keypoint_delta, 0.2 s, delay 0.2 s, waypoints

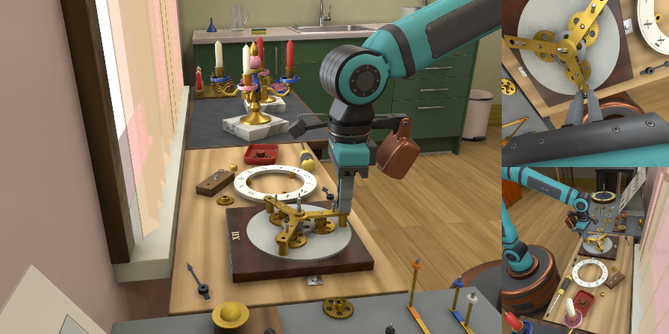R 153 348 645, 0 100 0, 3 0 100, 9. Camera 417, -1 39 92, 100 3 0

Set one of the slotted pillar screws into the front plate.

R500502500500500495500500505
